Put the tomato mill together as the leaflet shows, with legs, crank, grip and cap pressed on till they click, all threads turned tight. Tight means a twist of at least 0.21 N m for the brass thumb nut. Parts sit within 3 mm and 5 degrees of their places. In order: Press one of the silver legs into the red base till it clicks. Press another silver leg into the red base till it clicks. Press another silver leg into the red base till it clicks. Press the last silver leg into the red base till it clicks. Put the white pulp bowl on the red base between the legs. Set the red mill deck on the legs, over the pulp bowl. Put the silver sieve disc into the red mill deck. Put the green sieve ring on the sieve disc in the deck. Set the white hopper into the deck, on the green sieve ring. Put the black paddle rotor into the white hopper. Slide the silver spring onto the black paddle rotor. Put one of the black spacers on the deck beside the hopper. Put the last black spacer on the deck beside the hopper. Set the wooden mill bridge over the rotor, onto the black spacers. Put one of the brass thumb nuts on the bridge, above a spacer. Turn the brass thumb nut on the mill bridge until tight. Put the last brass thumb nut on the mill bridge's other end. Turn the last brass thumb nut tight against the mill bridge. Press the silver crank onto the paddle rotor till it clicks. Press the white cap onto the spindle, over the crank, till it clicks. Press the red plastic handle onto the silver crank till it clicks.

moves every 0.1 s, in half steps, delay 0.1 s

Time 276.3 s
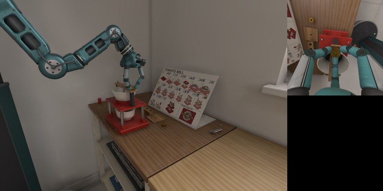C519 R486548422500600501400500502021t500482652i517510650m484509651e416517394

R498498502498620500500t500529482i471483479m533481473
R499498504498622500500t500531479i468481475m536479468
R501498504498614500500t500526484i473485481m530482476
R501496504498572500500t500509496i490494495m512493494
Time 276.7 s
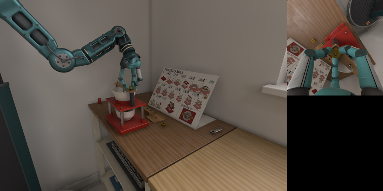C519 R486548422500600501429499571020t500483651i517510649m484509651e421513401

R500496502500526500500t500499500i501500500m500500501
Rt500499500i501501500m499501500
R498498500500492500500t500499500i501501500m498501500
R498500502500452500500t500499499i501501499
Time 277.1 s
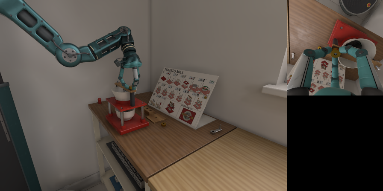C519 R486547422500600501455500589025t500480652i519511650m482510652e425509403

R498500502500408500500t500493500i505503501m495503500
R498500498500384500500t500491500i507504502m494503501
R499500496500380500500t500497501i502501503m501500501
R499500496500380500500t500498501i495497502m503499501
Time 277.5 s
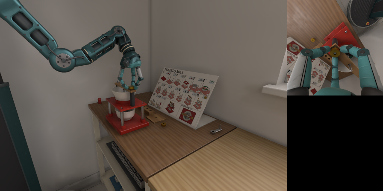C519 R486548423500600501414499551035t500474652i523513651m479512652e419514399

R500500498500390498500t500499501i492495501
R502500498500430498500t500498500i496498500m504498500
Rt500502499m502499499
Rt500512496i489494494m513493494
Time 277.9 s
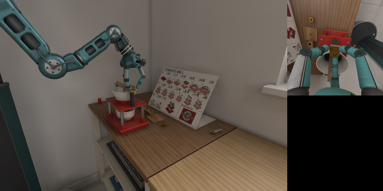C519 R486547422500600500402500481031t500472653i518510653m481511653e415518392

R500500500500510500500t500524489i474485482m527484482
R500500500500550500500t500532482i463478468m538478468
R502498500500592500500t500530481i462478465m539477464
R502498500500614500500i463479467m538478465
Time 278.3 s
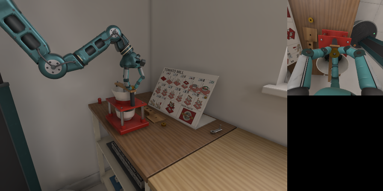C519 R485548423500600500400500503019t500480650i515508650m485509651e416517395

R502498502500620500500
R502496502500622500500
R502496500500614500500
R502496500498572500500
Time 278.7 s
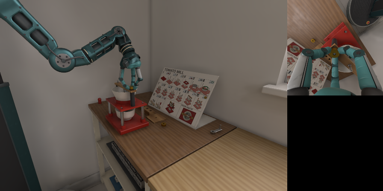C519 R486548423500600501437499578019t500480650i514508650m485509651e423511402

R502496500498528500500
hold
hold
Rt500523487i471483477m530482476
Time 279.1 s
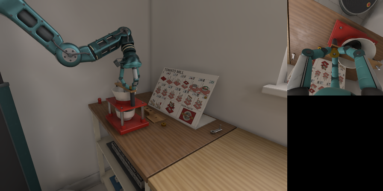C519 R486548423501600500456500590019t500480650i514508650m485509651e425509404

Rt500508496i489494494m512493494
R502496498500496500500t500499500i500500501m500500501
R500496498500488500500t500499500i501500500m499500500
R500498500500450502500t500498500i501500499m499501499
R500500500500408502500t500498500i501500499m499501499
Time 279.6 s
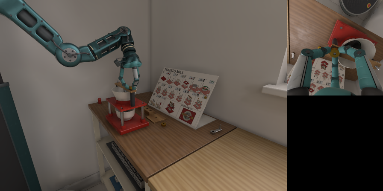C519 R486547423501600500453500588024t500478650i517510652m483510652e425509403

R498500498500384500500t500496500i502501499m497502500
R497500496502378498500t500495502i502501501m500500501
R499500496502380500500t500503500i494496498m507496497
R500500498500388500500t500519493i476486487m524486486
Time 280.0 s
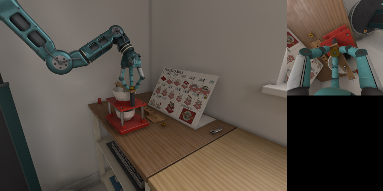C519 R486547423500600500405500532030t500474651i519511651m481511652e417516397

R502500500500430498500t500499501i501501501m498501501
R502500500500474498500t500501500i496498499m504498499
Rt500514493i479488487m521488487
R502502500500510502500t500529483i464479471m535480471
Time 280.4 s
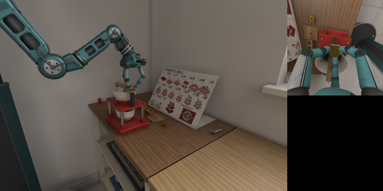C519 R486547422501600500402501478024t500477651i517510651m484509651e415518392

R502502500500552502500t500531480i461478465m538478465
R500500500500592500500t500530481i462478466
R500500502500616500500t500529482i463479467
R502500502500622500500
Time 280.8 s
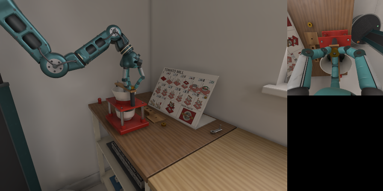C519 R486548422500600501403500523020t500480650i515509650m486508650e417516397

R502500502498622500500
R502500500498612500500t500523487i470483477m530483476
R502500498498570500500t500508496i489493494m511493494
R502500498500526500500t500499500i500500501m500500501
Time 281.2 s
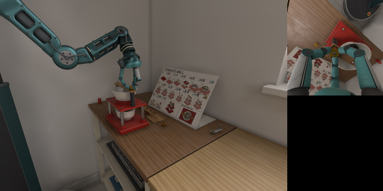C519 R486548423500600500451500587020t500480650i516509650m486508650e425509403

Rt500499500i501500500m499500500
R500500498500490500500t500499500i501500500m499501500
R500502500500450500500t500498500i501501499m499501499
R500502500500406500500t500496500i502501499m498501499
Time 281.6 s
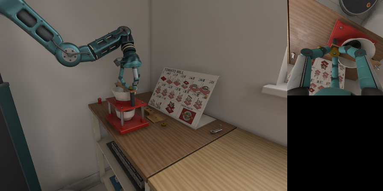C519 R486547423500600500450500587025t500477650i518510651m483510651e423510403

R498500498500384500500i502501499
R498498498500380500500t500498503i501500502m500500502
R500500498500380500500t500505502i500500502
R502500498500388498500t500508502i499499502
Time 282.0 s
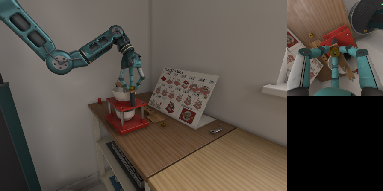C519 R486547423499600500402499521031t500474652i520511652m482511652e416517395

R502500498502430498500t500505500i496498500m502499500
Rt500501499i498499499m502499499
Rt500511494i485491492m517490491
R498500500500510500500t500519490i476486485m526485484
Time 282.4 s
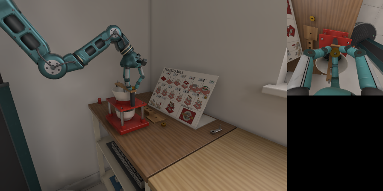C519 R486548423500600501402500479025t500479652i518510652m482510653e415518392

R500500500500550500500t500522488i472484480m529483479
R500498500500592502500t500524487i471483479m530483478
R500498500500614500500t500524486
R500498502498618500500t500527484i468482476m533481474
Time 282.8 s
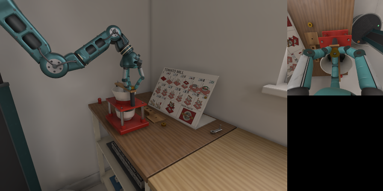C519 R486548423500600501401499513020t500481651i516509651m485509651e416517395

R500498502498620500500t500530482i466480472m536479470
R502498500500614500500t500524486i471483479m530483478
R500496500500572500500t500509496i489494494m511494494
Rt500499500i501500500m499500500
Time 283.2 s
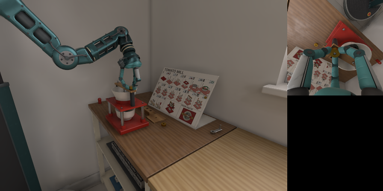C519 R486548423500600501452500587020t500481651i516509651m485509651e425509403

R500498500t500499500i501501500m499501500
R500498500500490500500t500498500i501501500m499501500
R500498500500450500500t500498500i501501500m499501500
R498500500500406500500t500494500i505503500m494503500
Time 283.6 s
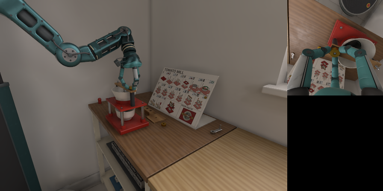C519 R486547423500600500450500586026t500478652i518511652m483510652e424510403

R498502498500386500500t500492500i507504500m492504500
R499500496500380500500t500501501i499500501m502499501
R499500496500380500500t500505501m504498501
R500500498502388498500t500510500i497498500m504498500
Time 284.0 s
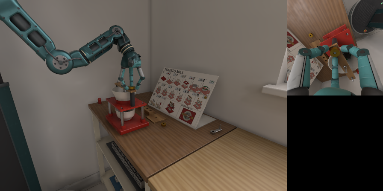C519 R486547423499600500402499521034t500474652i522513652m479512653e416517395

R502500498502428498500t500505500i495497500m504498499
Rt500506497i491495496m509495495
Rt500517491i476486486m525486485
R498500500500510500500t500522487i472484480m530483479
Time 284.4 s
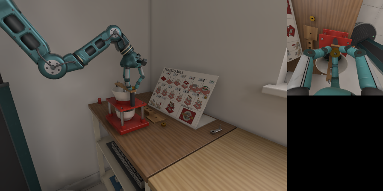C519 R486548422500600500402500479023t500480652i517510652m483510652e415518392

R498498500500550500500t500520489i474485482m528484481
R498498500500592502500t500520489i473484481
R500498500500614500500t500521489i472484480m528484480
R500498502498620500500t500524486i468481476m532481475
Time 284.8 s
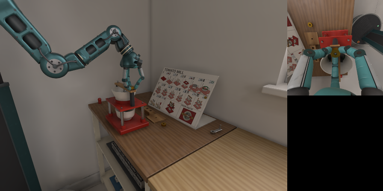C519 R486548422499600501403499523020t500482651i517510651m485509651e417516397

R500498502498622500500t500527483i465480471m535480470
R500498502500612500500t500522487i471483478m529483478
R500496502500570498500t500508497i489494495m511494495
Rt500499500i500500501m499500500
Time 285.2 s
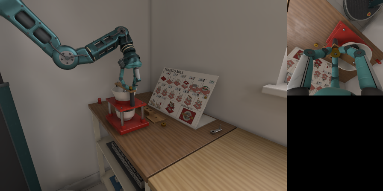C519 R486548422500600501451500587020t500482651i517510651m485509651e425509403

Rt500498500i501500500m499501500
R498498500500490502500t500498500i501501500m498501500
R498500500500452502500t500499499i501501499
R500502500500408500500t500495500i505503500m494503500
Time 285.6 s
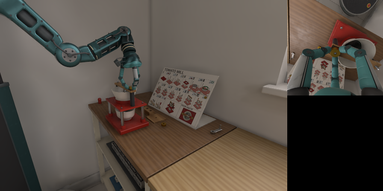C519 R486547423500600500449500586026t500479651i519511652m482510652e424510403

R498502498500386500500t500492501i506503500m493504500
R497500496500380500500t500500502i498499501m502499501
R499498496500380498500i497498500m503498500
R502500498502388498500i496498500m504498500
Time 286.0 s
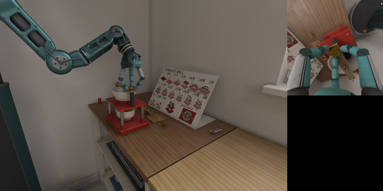C519 R486548423499600500405499532036t500473652i523513652m478513652e418516397

R502500498502430498500t500506500i495497500m504498500
Rt500514494i483490492m517490492
Rt500526485i468482477m532482477
R500500500500510502500t500530480i463479468m537478468
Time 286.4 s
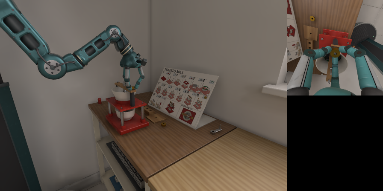C519 R486548422501600500402501479021t500481652i517510652m483510652e415519392

R498500500500550502500t500524485i468482475m533481474
R498498502500592500500t500522487i470483478m532482476
R499498504498614500500
R499498504498620500500t500523486i469482477m533481474
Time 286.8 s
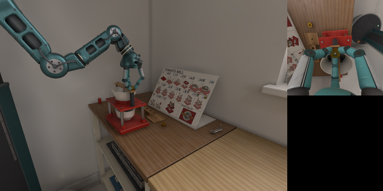C519 R486548422500600501403500523020t500483651i516509651m484509652e417516397

R501498504500622500500
R501498504500614500500
R502496502498572500500
R500496502498528500500t500524486i468482476m534481473
